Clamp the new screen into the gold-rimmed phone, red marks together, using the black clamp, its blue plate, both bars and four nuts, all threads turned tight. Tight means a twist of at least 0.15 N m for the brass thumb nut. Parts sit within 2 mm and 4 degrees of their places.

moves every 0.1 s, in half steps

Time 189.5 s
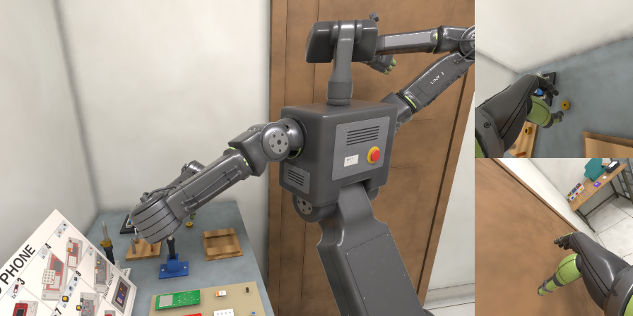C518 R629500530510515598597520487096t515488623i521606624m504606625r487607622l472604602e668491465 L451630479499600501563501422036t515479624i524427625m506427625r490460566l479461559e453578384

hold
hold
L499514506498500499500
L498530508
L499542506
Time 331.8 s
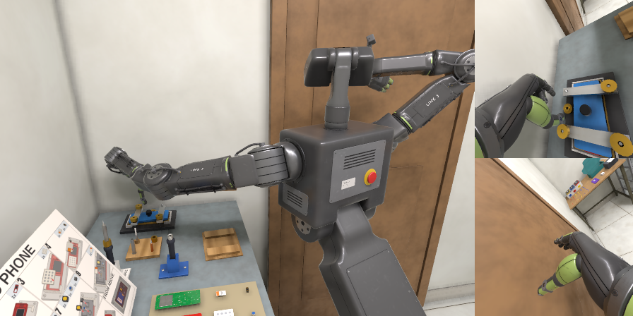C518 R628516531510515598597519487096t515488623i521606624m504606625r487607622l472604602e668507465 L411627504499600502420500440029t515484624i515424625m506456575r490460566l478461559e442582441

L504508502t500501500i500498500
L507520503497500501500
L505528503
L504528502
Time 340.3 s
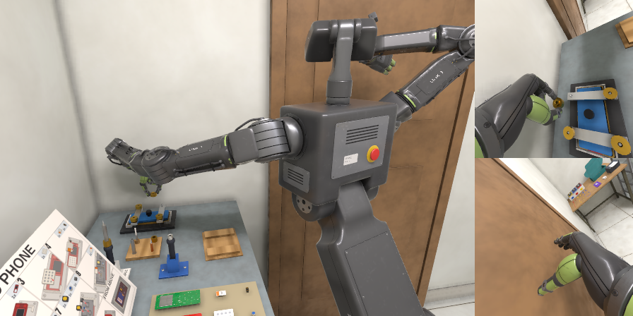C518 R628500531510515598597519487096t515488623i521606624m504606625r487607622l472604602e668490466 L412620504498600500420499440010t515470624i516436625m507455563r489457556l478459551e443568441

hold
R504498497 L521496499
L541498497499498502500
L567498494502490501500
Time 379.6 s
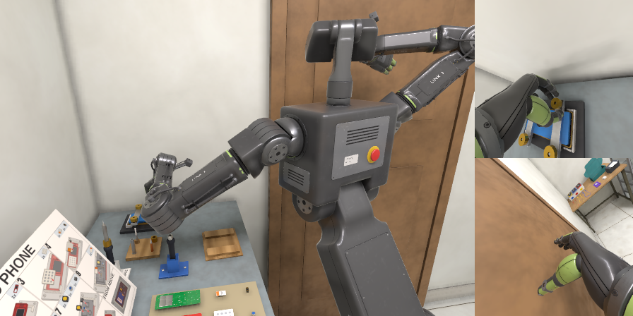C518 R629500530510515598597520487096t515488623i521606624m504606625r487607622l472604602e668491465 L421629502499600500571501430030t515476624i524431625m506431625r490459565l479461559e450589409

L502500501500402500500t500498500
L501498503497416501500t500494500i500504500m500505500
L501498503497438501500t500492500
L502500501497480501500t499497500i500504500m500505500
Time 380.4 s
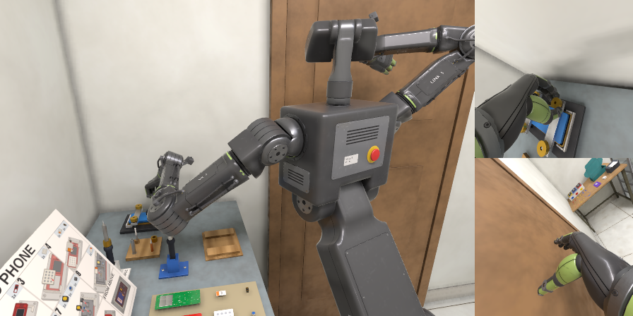C518 R628500531510515598597519487096t515488623i521606624m504606625r487607622l472604602e668491465 L421629502499600499580501440019t516469624i524435625m506435625r490460565l479461559e452593413

L500498500501598498500t501484495i499509498r500500497l501500497
L502498501503594499500i499509498r500500497e472442471
L501498503503588499500r500500497l501499498e469438490
L502498501501582498500r500500497l500500498
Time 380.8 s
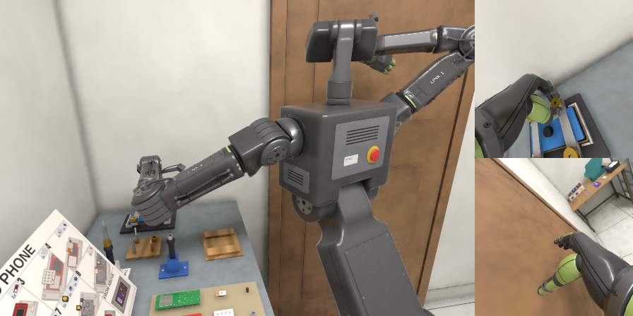C518 R628499530510515598597519487096t515488623i521606624m504606625r487607622l472604602e668491465 L420629502499600500515500401017t516469624i524436625m506436625r490460561l479460555e446581406

L502498501500582500500i498507498r500500497l500500498
L501498503500584500500
L501498503500590500500r500499497l500499498
L503498504500596500500
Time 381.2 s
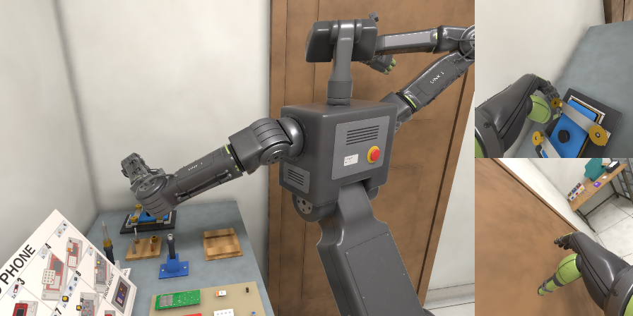C518 R628500530510515598597519487096t515488623i521606624m504606625r487607622l472604602e668491465 L420630502499600500461500408018t516469624i523436625m506436625r490460558l479460553e445581417

L503498504500600500500
L503496504500596500500t500484495r500499499l500499499
L504496502500578500500
L504496502500558500500
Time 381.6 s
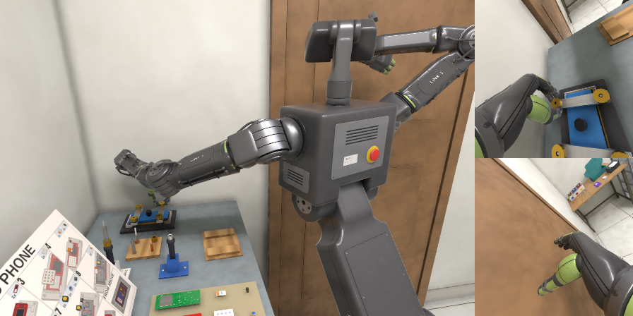C518 R628500531510515598597519487096t515488623i521606624m504606625r487607622l472604602e668491465 L420630502500600501412500452018t516469624i523436625m506437625r490459557l478459552e446578439

L504496502500532500500m500507498r499499499l500499499
hold
hold
L504496500499480502500t499487496i500505498m500505498r500499500
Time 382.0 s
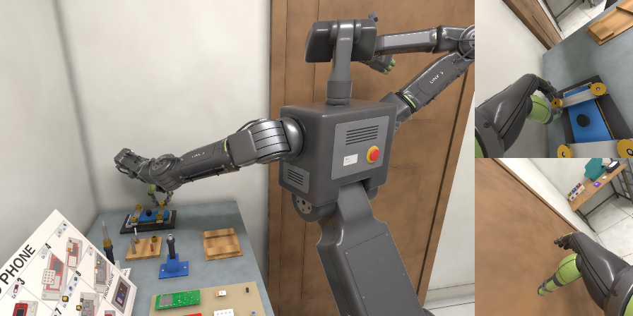C518 R628500531510515598597519487096t515488623i521606624m504606625r487607622l472604602e668491465 L420630502500600501407501464018t516470624i523436625m506437625r490458556l478458551e446576445

L504498500499456502500t500496499i500502499m500502499r501500500e490518436
L503498499499430502500t500501500i500499500m500499500r500501500
L503498499499410502500t501503500i499496501m500497500
L501498498500402500500t501504500i499494501m500495500
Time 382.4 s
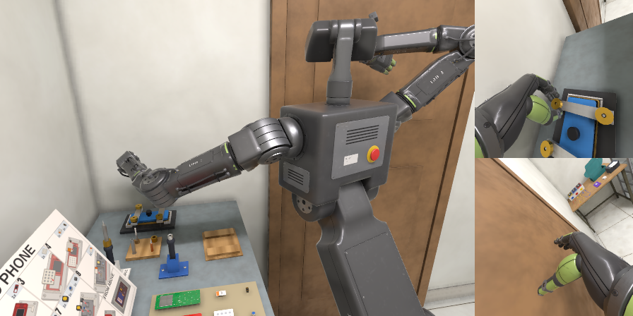C518 R628500531510515598597519487096t515488623i521606624m504606625r487607622l472604602e668490465 L420630502499600500440499420024t515473624i523434625m506434625r490458556l478458551e445580427

L501498498502402501500t501505500i500495500m500494500r500501502l500500503
L501498498502406501500t500503500m500496500r500501506l500501504
L503498499502412501500t499502500r500501505l501503506
L504498502500414500500l501501503e511510459
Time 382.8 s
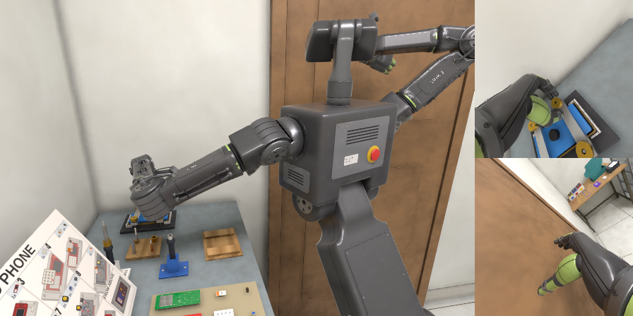C518 R628500530510515598597519487096t515488623i521606624m504606625r487607622l472604602e668490465 L420629502498600500504500400032t515477624i523430625m506430625r490460561l478460556e445579409

L505498503500414500500r500499504l500500502e526548483
L502498501500412500500r500500504l500500502e530560501
L500498500500406500500r500500502
L500498500500400500500t500498500m500501500r500500502l501501502
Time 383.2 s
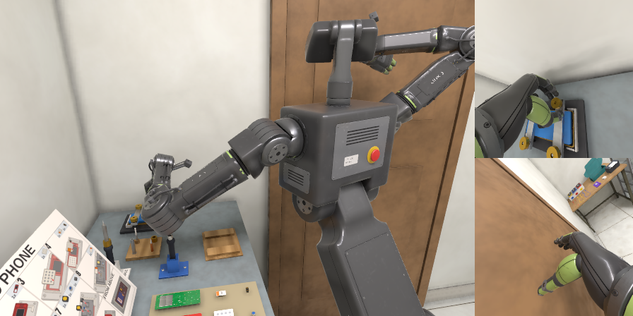C518 R629500530510515598597520487096t515488623i521606624m504606625r487607622l472604602e668491465 L421629502499600500566501425032t515477624i523430625m506430625r490460565l478460558e450589408

L499498502500400500500t500492499i500503500m500504499r500499500l501501500
L499498502498410499500t500491500i500509500m500509500r500500501l501501501
L502500501497428501500t500496500i500509500m500504500l500500501
L502500501497462501500t500503500i500505500m500504500
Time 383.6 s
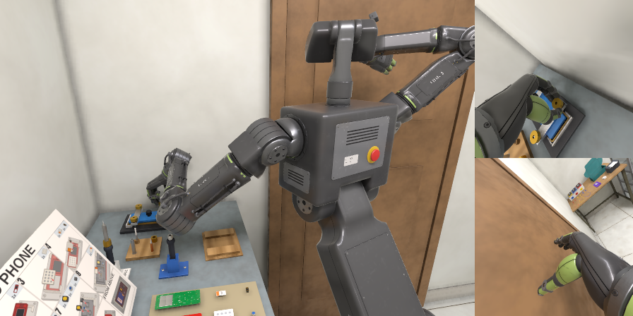C518 R629500531510515598597520487096t515488623i521606624m504606625r487607622l472604602e668491465 L420629502499600501597501474021t515471624i524436626m506435625r490460566l479461559e455598420

L502500501498506499500t501497499i500501499m500501499
L503502499498546499500t501489497i499503498m500505498r500500498l500500498
L502500496498578499500t502483495i499507497m500507497r500500497
L501500498498594499500t500489497i499506498m500506498r500500497l501500497
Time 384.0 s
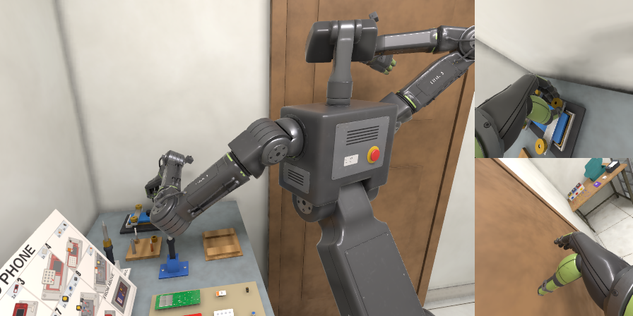C518 R629500531510515598597520487096t515488623i521606624m504606625r487607622l472604602e668491465 L421629502499600499579500438018t516469623i524436625m506436625r490460564l478461558e453595414

L501500498500598500500t500489497i499507498m500507498r500500497
L500500500501596498500t499487496i499508498m500508497r500500497l501499498
L502500501501592498500t500485496i498509498r500500497l501499498e469436481
L502498501501588498500r500500497l500500498e465430499
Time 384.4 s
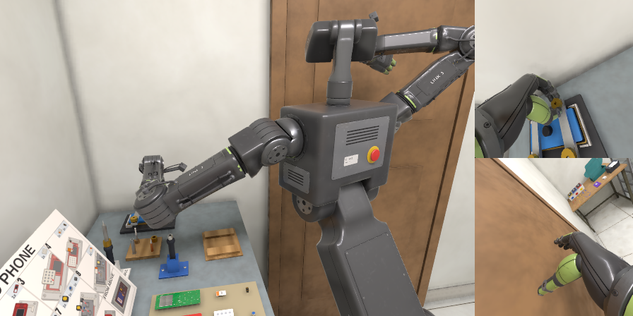C518 R628499530510515598597519487096t515488623i521606624m504606625r487607622l472604602e668491465 L421629502498600500520500402018t515469624i524436625m506436625r490460560l479460555e447583407

L500498500501584498500l500500498
L500498500501582498500i499508498r500499497l500500498
L500498500500588500500
L500500500500596500500t500485495l500499498
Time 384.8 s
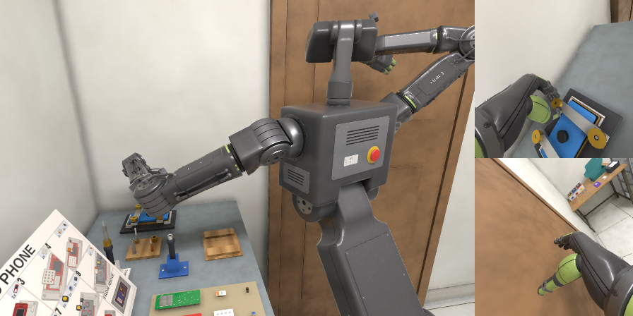C518 R629500531510515598597519487096t515488623i521606624m504606625r487607622l472604602e668491465 L420629502499600500466500406018t516469624i524436625m506436625r490459557l479460553e445580415

L502500501500598500500
L502498501500598500500t500487496i499507497r499499499
L502498501500584500500t499489497i499506498m499506498l500499499
L502498501500564500500
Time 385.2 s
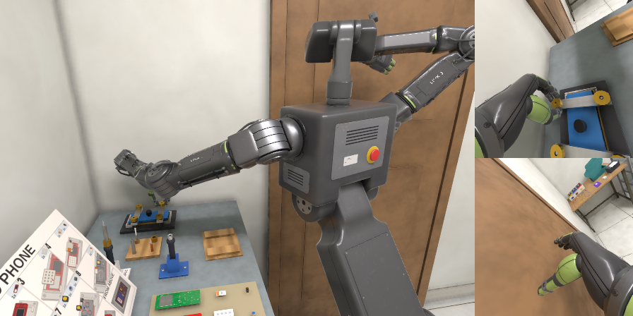C518 R628500531510515598597519487096t515488623i521606624m504606625r487607622l472604602e668491465 L420630502500600501414500449018t515470624i524437625m506437625r490458556l478459551e445578437

L502498501499524502500t500495499i500503500m500503499
L502498501499480502500t500500499i500499500m501499500r501501500l500501501
L501500498499442502500t500502500i500497500m501497500e490518422
L501500498500416500500t500503500i500495500m500495500
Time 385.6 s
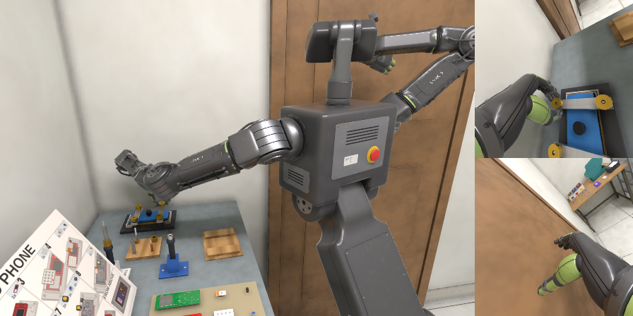C518 R628500531510515598597519487096t515488623i521606624m504606625r487607622l472604602e668491465 L420630502499600500423499436023t515472624i524434625m507434625r491459556l478459552e445578435

L502498496500404500500t500503500i500496500m500495500
L502496496502400501500m500497500
L503496499502406501500t500502500r499500503l501501502
L504498502502412501500t500502500i500499500m500499500r500501504l501501503
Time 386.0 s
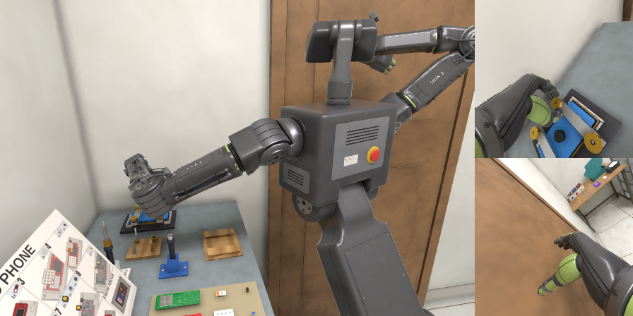C518 R628500530510515598597519487096t515488623i521606624m504606625r487607622l472604602e668491465 L420629502499600500483500401029t515475624i524431625m506431625r490459558l478460553e444579413

L504498502502416501500r500501507e507496452
L504498502500418500500l500501505e519530474
L504498502500414500500r500499503e528552493
L502500501500408500500r500500502l500500504
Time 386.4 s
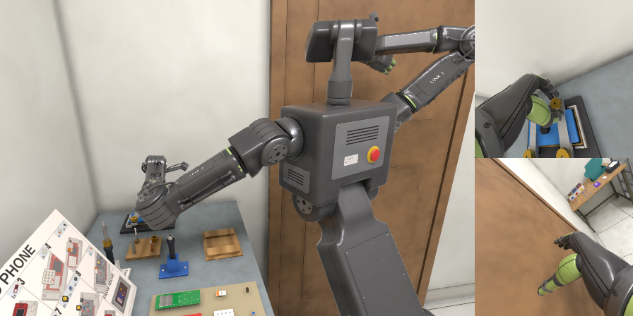C518 R628499531510515598597519487096t515488623i521606624m504606625r487607622l472604602e668491465 L421629502499600500545500410031t515476624i524430625m506430625r490460564l478461558e448584406

L500498500500402500500m500499500r500500502
L500500500500400500500t500495500i499502500m500502500
L501498503499404502500t500496500i500504500m500504500
L501498503497420501500t500499500i500501500m500501500
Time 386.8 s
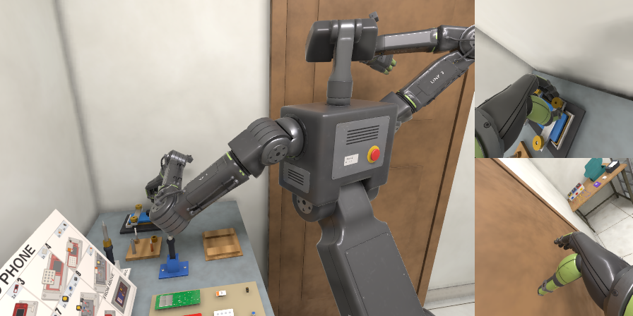C518 R629500531510515598597519487096t515488623i521606624m504606625r487607622l472604602e668490465 L421629502499600501592501461025t515473624i524433625m506432625r490460566l478461560e453594415

L502498501497446501500t501493498i500504499m500503499r500500499l501500499
L502500501498490499500t500497500i500504500m500504500r499500500l501500500
L501500498498532499500t500498501
L499500497498566499500t500501500i500499500m500499500
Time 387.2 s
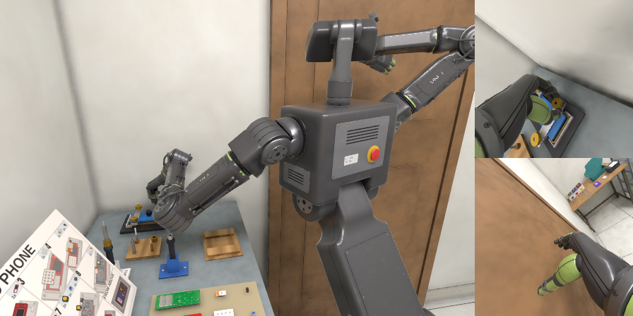C518 R629500531510515598597520487096t515488623i521606624m504606625r487607622l472604602e668490465 L421629502499600500591501459022t515471624i524435626m506435625r490460566l479461559e454596418

L501500498498588499500t501492498i499502499m500501499r500499498l500500498
L503500499500598500500t501485495i499506498m500505498r500500497
L500498500501598498500t501486496i499508498m499507498l501500497
L500498500501592498500t500486496i499509498m499508498r500500497e473444477
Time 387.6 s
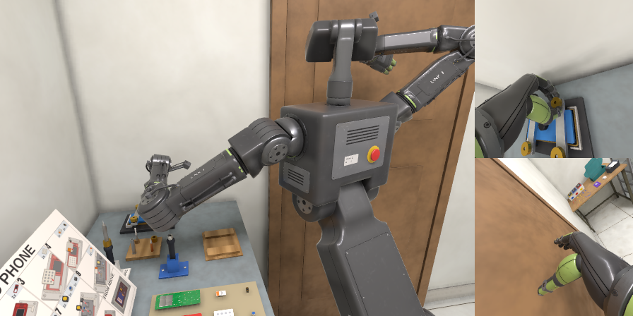C518 R629500530510515598597519487096t515488623i521606624m504606625r487607622l472604602e668490465 L421630502499600499550500413018t516468623i524434625m506435624r490460563l479461557e449586407

L501498503503586499500m500508497r500500497l501499498e474446494
L500498500503584499500i499509498l500500498
L500496500501582498500t501485495r500500497l500500498
L501498503500584500500
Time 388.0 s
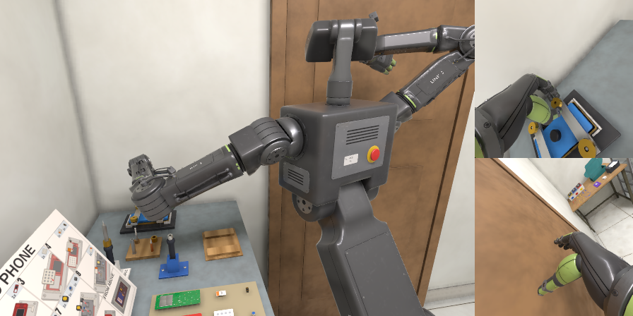C518 R628500531510515598597519487096t515488623i521606624m504606625r487607622l472604602e668490465 L420630502499600500490500401018t515468624i524436625m506435624r490460560l479460554e445580410

L501498503500592500500r500499497l500499498
L502496501500598500500
L501498503500600500500
L503496504500594500500r500499499l500499498
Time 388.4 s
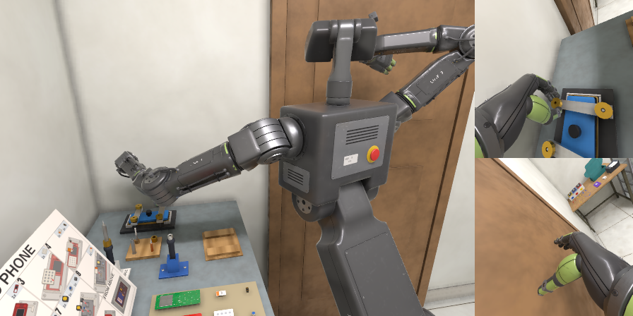C518 R628500531510515598597519487096t515488623i521606624m504606625r487607622l472604602e668490465 L420630502500600501422500438018t516469624i524436625m506436624r490459557l478459552e445580429

L504496502500574500500
L504496502500544500500t500490497i499505498m500504498l500500499
L503496499499502502500t500497500i500501500m500501500l500501501
L503496499499462502500t500501500i500498500m500498500r500501501
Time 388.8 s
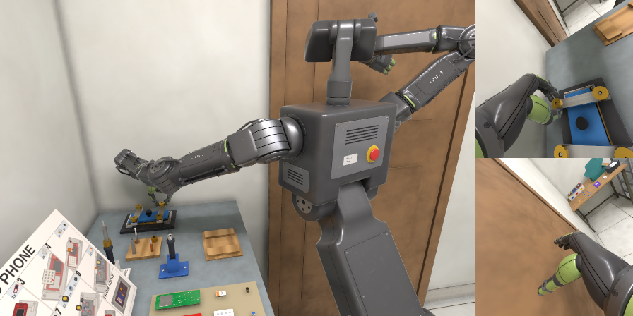C518 R628500531510515598597519487096t515488623i521606624m504606625r487607622l472604602e668490465 L420630502500600501411500454020t516471624i524436625m506436624r490459557l478459552e446577441

L501498498501428503500t500502499i500496500m500496500e490524403
L502500496499408502500t500503499i500495500m500495500
L504498497500402500500m500498500
L503498499502402501500i500497500m500499500r500500501l501500502
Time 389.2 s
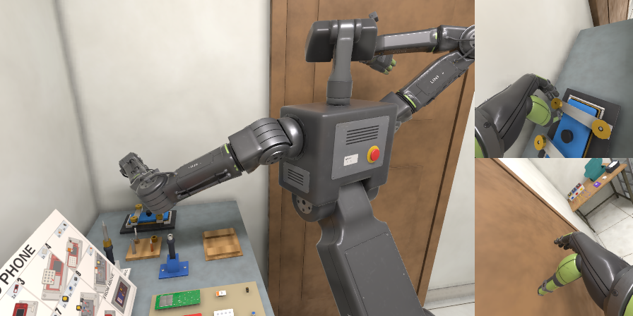C518 R628500531510515598597519487096t515488623i521606624m504606625r487607622l472604602e668490465 L420630502499600500451499413027t515474623i524431625m506432624r490460558l478460552e445581420

L503498499502408501500t500502501m500499501r500500502l501501504
L503498499502414501500t500502501m500498501r500499504l501501503
L504498502500416500500r500500504e512514464
L504498502500416500500t500501500l500500502e528552487
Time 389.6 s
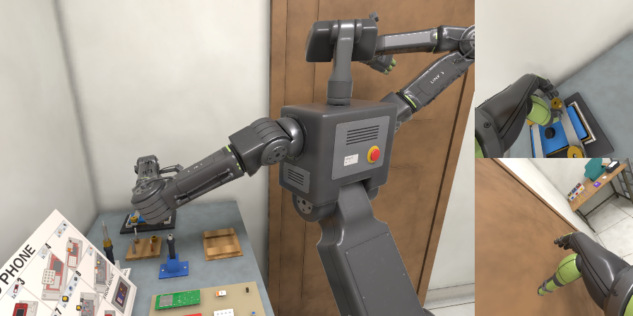C518 R629500530510515598597519487096t515488623i521606624m504606625r487607622l472604602e668491465 L421629502499600500522500402031t515476624i524430625m506430625r490459562l479461556e446580407

L502500501500412500500r500500502e531560504
L500500500500406500500r500500502l500500502
L500498500500400500500t500498500m500501500r500500503l501500503
L501498503499400502500t501492499i499503500m500504499r500500501l501500501
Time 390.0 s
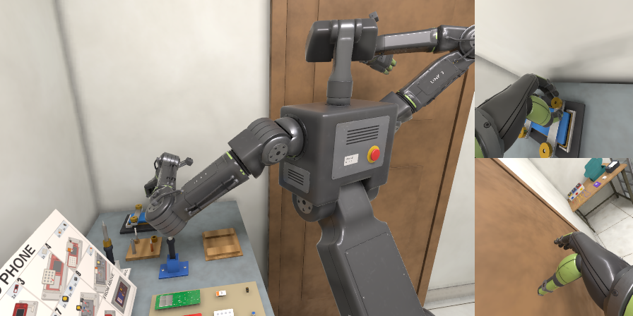C518 R629500530510515598597519487096t515488623i521606624m504606625r487607622l472604602e668490465 L421629502499600501580501440030t515475624i524430625m506431625r490460565l479461559e452592410

L501498503497410501500t500491500i500510500m500505500r500500502l500500501
L502498501498430499500t500497500
L502500501498456499500t500503501i500502500m500504501
L503500499498482499500t501497499i499502499m500501499
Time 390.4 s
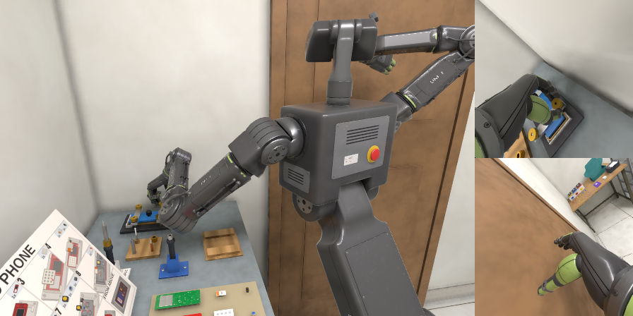C518 R629500531510515598597519487096t515488623i521606624m504606625r487607622l472604602e668490465 L420629502499600501598501478022t515472624i524436626m506434626r490460566l478461559e456599422

Lt501489497i499505498m500504498r500500497l501500498
Lt501483495i498509498m500507497
Lt501484495i498510497m499508497r500500497l501500497
Li498511497m499509497r500500497e490488498
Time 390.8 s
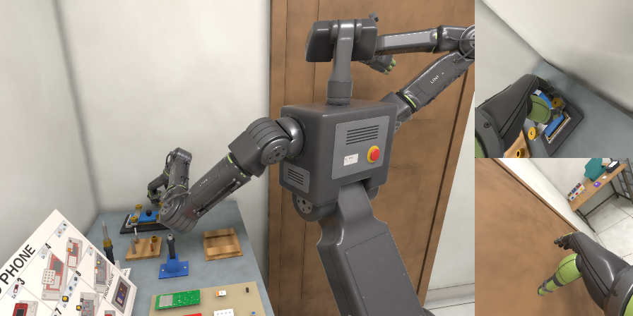C518 R629500531510515598597519487096t515488623i521606624m504606625r487607622l472604602e668490465 L421629502500600500598501480018t516468623i524435626m506435625r491460563l479461557e456599423

L500498500l500500498e473468492
Lm500508497r500500497l500500498e464454488
L501498498500498500500t501487497i499509498m500506498l500499498e463448489
Lt500490497i499507498m500504498r499500497l500499498e467448491
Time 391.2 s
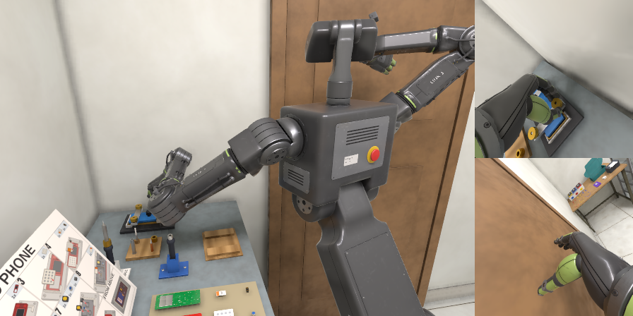C518 R629500531510515598597520487096t515488623i521606624m504606625r487607622l472604602e668491465 L421629502499600500598501480018t516469624i524436626m506436625r491460560l479460554e450590421

L499498497t500488496i499508497m500505498l500499498e470448493
Lt501486496i498509497m500506498r500499498l500499498e476452495
Lt501484495i498510497m500507498r500499498e477450498
Ll500499499e479454501
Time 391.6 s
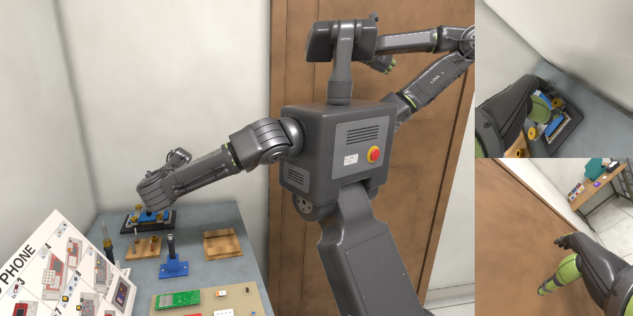C518 R629500531510515598597519487096t515488623i521606624m504606625r487607622l472604602e668491465 L421629502500600500598500480018t516469624i524436625m506436625r490459557l478459552e444580420

Lr500499499l500499499e481454502
Le485458504
Le487458505
L499498497t500484495r499499499e488458507
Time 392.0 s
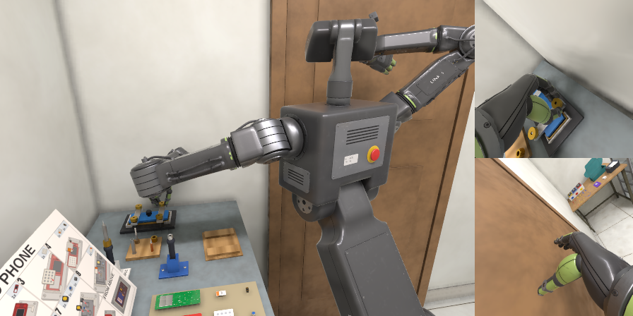C518 R629500531510515598597519487096t515488623i521606624m504606625r487607622l472604602e668491465 L421629502500600500598500480018t516469624i524436625m506436625r490458556l478458551e441570421

Le489460508
Le490458511
L499496497499500502500e491458509
Le494466508
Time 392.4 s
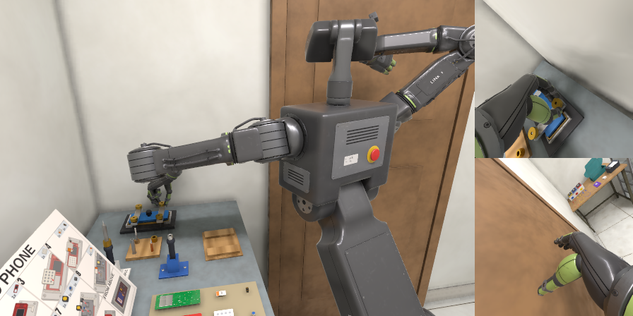C518 R629500531510515598597519487096t515488623i521606624m504606625r487607622l472604602e668491465 L421630502499600500598501480018t516469624i524436625m506436625r489458556l478458551e439562423

Le496470509
hold
hold
hold
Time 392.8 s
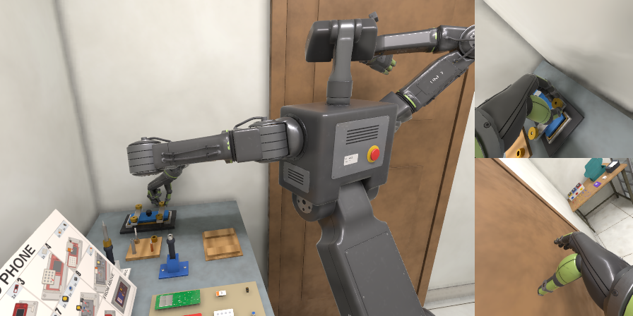C518 R629500531510515598597519487096t515488623i521606624m504606625r487607622l472604602e668490465 L421630502499600500598501480018t516469624i524436625m506436625r489458556l478458551e438558424

L499498497500522500500
L499498497498546499500
L499498497498570499500
L499500497500588500500e501482441
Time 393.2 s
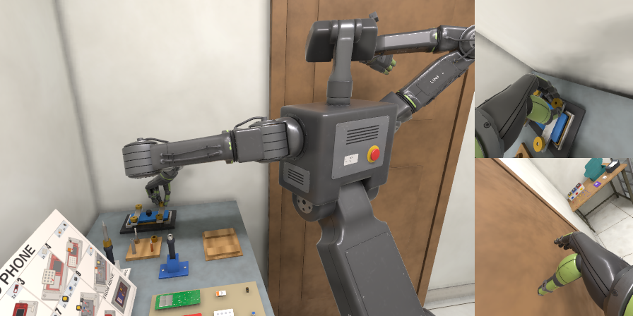C518 R629500531510515598597520487096t515488623i521606624m504606625r487607622l472604602e668490465 L421630502500600499583499445018t516469624i524436625m506436625r489458556l478458551e438557418

L501500498502588501500
L501500498500580500500e502482468
L503500499500572500500
L502500501500564500500
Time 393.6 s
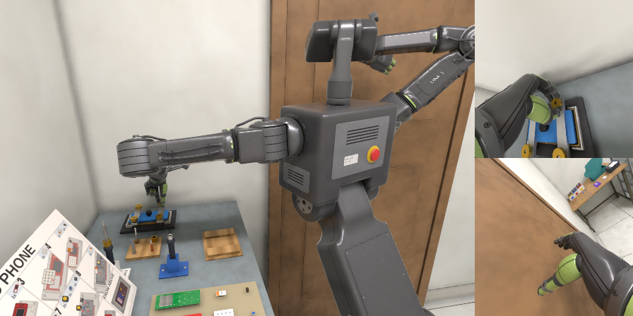C518 R628500531510515598597519487096t515488623i521606624m504606625r487607622l472604602e668491465 L421630502500600500540500409018t515469624i524436625m506436625r489458556l478458551e438553410

L502500501500558500500
L502500501500556500500
L502502501500556500500
L504502502502558501500
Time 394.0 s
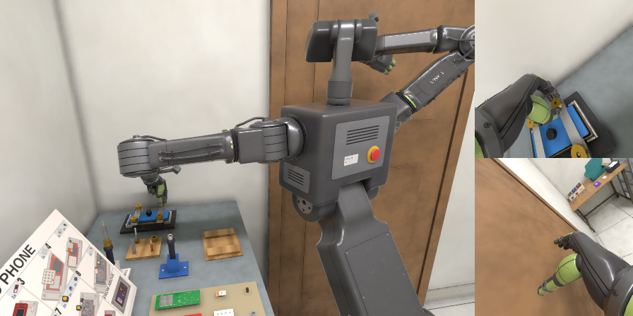C518 R629500531510515598597520487096t515488623i521606624m504606625r487607622l472604602e668491465 L421630502500600500501500400018t515469624i524436625m506436625r489458556l478458551e438553411

L503500504502558501500e500530518
L503500504500562500500e502540525
L503502504500578500500
L505500504500594500500
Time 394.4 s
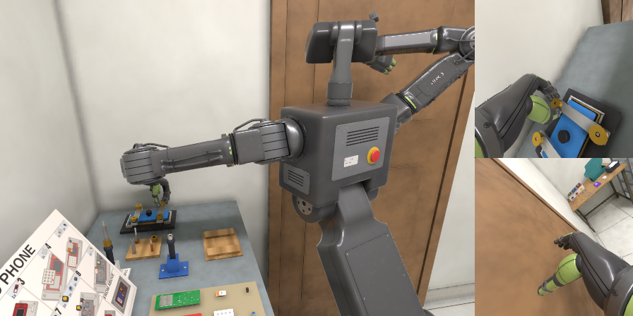C518 R628500530510515598597520487096t515488623i521606624m504606625r487607622l472604602e668491465 L421630502499600500452500413018t514469624i524437625m506436625r489458556l478458551e438560417

L505500504500600500500
L505502504501596498500
L505500504501578498500
L506500505500552500500t501488497i499507498m500504499
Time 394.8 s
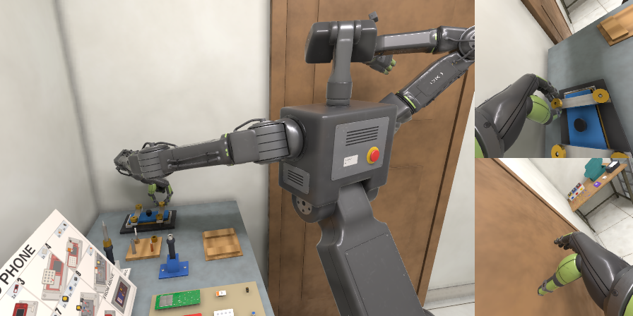C518 R628500531510515598597519487096t515488623i521606624m504606625r487607622l472604602e668491465 L420630502500600501410501457018t514470624i524437625m506437625r489458556l478458551e441564437

L506500505500508500500t500496499i500502499m500501499
L505500503499466502500t500501500i500498500m500498500
L504500502499432502500t500502499i500496500m500496500
L504500500500412500500t500504499i500493500m500494500r500500501
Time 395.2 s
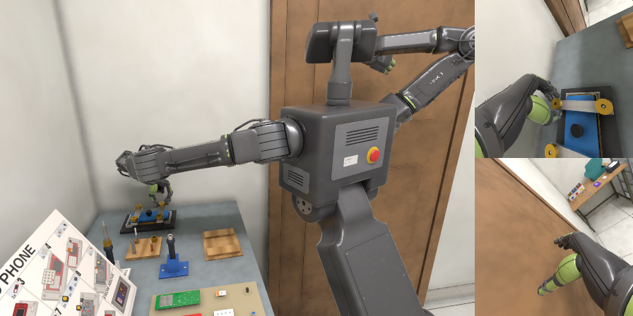C518 R628500531510515598597519487096t515488623i521606624m504606625r487607622l472604602e668491465 L421630502499600500428499431024t514473624i524434625m506434625r489458556l478458551e440564430

L504498500500406500500t501504500r501502503l500500503e492476404
L504496500502408501500t501504501m500497501r500502506l500501504
L504496502502420501500t501502501m501499501r500501504l501502506
L502498501502432501500l501502503
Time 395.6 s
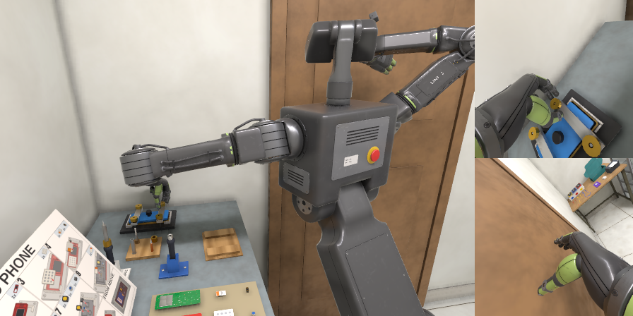C518 R629500530510515598597519487096t515488623i521606624m504606625r487607622l472604602e668491465 L421630502499600500483500401032t515477624i524430625m506430625r490459561l478460556e439559413

L502498501500436500500r500500502l500500502
L502498501500438500500l500500502
L502496501500440500500r500500502
L502498501500442500500r500500502
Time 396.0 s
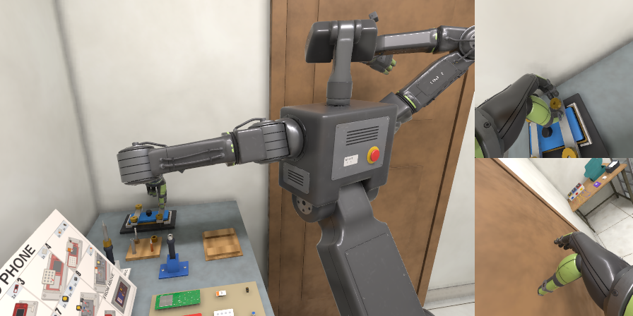C518 R628500531510515598597519487096t515488623i521606624m504606625r487607622l472604602e668491465 L421630502499600499522500402032t515477624i524430625m507430625r490460563l478460558e439557409

L502498501500438500500r500500502e504520497
L501498503500428500500r500500502l501501501e505534504
L499498502501418503500t500499500m500501500
L501498503501410503500t501494499i499501500m500503499
